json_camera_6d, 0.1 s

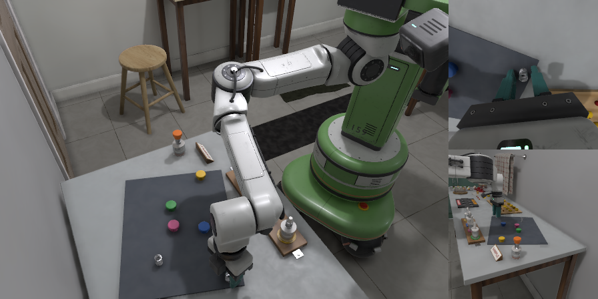R 11 292 812, -1 71 70, 65 54 -54, 34. Base. Camera 802, 1 -71 -70
{"arm": {"position": [0.011, 0.292, 0.812], "rotation": [0.761, -0.452, 0.466, 0.649, 0.536, -0.539], "gripper": 0.034}, "base": [0.000, 0.000, 0.000]}

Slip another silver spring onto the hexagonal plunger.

{"arm": {"position": [0.011, 0.292, 0.812], "rotation": [0.761, -0.452, 0.466, 0.649, 0.536, -0.541], "gripper": 0.014}, "base": [0.000, 0.000, 0.000]}
